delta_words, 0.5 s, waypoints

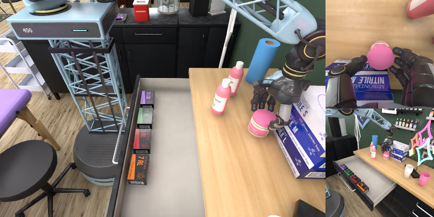R 366 486 431, 0 100 -1, 3 1 100, 75, tips 0 -47 176, 30 42 178, 0 51 178, -30 40 178. Camera 700, -1 72 70, 100 1 0

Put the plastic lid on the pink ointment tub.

R down 11 tipaway 0 close 15t500509499i500498500m500486499r500499500
